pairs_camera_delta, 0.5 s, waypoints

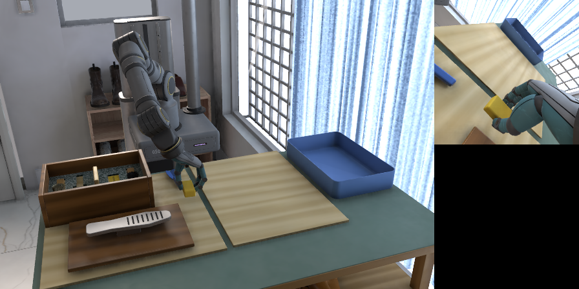R -78 112 1166, -11 92 37, 96 0 27, 25, tips 13 21 104, 18 58 105, 4 59 105. Base. Camera 659, -3 -91 -41

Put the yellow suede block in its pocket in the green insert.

position x=-109 y=-79 z=+3 rotation rx=+0.5 ry=+0.1 rz=-0.3 grip=-15 thumb thumb_x=+1 thumb_y=+12 thumb_z=-3 index index_x=+0 index_y=-8 index_z=-2 middle middle_x=+0 middle_y=-5 middle_z=-1 | base forward=+1 left=+1 turn_left=+0.0
